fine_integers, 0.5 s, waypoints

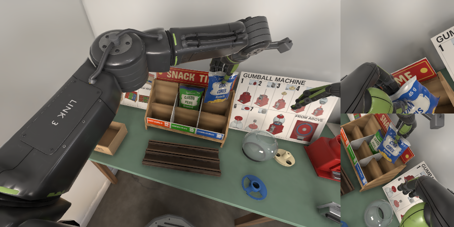R 377 -324 337, 0 1 -100, 89 46 0, 96, tips 15 -12 123, 21 106 124, 4 106 125, -13 107 122, -28 104 102. L 596 -123 310, 13 1 -99, -98 -13 -13, 5, tips 17 -35 126, 21 -55 125, 4 -54 125, -12 -58 121, -27 -62 110. Base. Head 9 45. Camera 103 9 582, 70 11 -71, 16 -99 0
37738,-32357,33674,-16341,-26712,-178,9600,1495,-1203,12306,2110,10564,12424,396,10632,12533,-1254,10668,12163,-2814,10436,10223,59612,-12328,30999,-22872,20118,-1372,541,1658,-3455,12553,2084,-5546,12534,430,-5446,12470,-1245,-5764,12150,-2711,-6235,10959,0,0,0,1578,7871

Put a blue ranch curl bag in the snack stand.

37758,-32327,33677,-16341,-26712,-178,9600,1492,-1200,12307,2113,10562,12425,393,10631,12533,-1256,10665,12164,-2816,10434,10224,62016,-12024,27680,-23954,20277,-1572,0,1682,-3976,12465,2067,-5204,12457,456,-5226,12341,-1242,-5743,12143,-2714,-6231,10961,-3,7,1,1575,7870
